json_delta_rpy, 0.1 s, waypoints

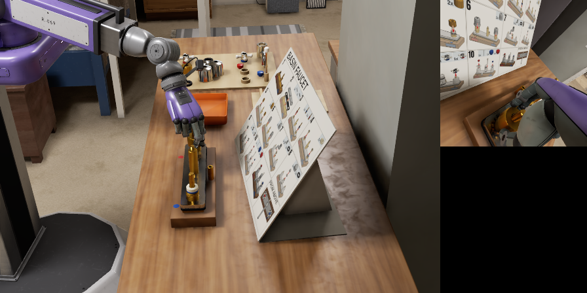R 607 -269 81, 3 2 -100, 53 -85 0, 29, tips 16 23 121, 25 66 123, 7 67 122, -8 28 64, -17 31 56. Camera 832 -1480 824, -11 84 -53, 99 11 -4

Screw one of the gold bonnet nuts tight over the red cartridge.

{"arm": {"position": {"x": -1.4, "y": 0.1, "z": -1.4}, "rotation": {"roll": -0.3, "pitch": 0.1, "yaw": -55.5}, "grip": 0.15, "thumb": {"thumb_x": 3.5, "thumb_y": 18.9, "thumb_z": -5.6}, "index": {"index_x": -2.4, "index_y": -12.6, "index_z": -2.9}, "middle": {"middle_x": -0.1, "middle_y": -6.2, "middle_z": -1.9}, "ring": {"ring_x": -0.2, "ring_y": 0.1, "ring_z": -1.5}, "little": {"little_x": 1.4, "little_y": -0.2, "little_z": 1.2}}}
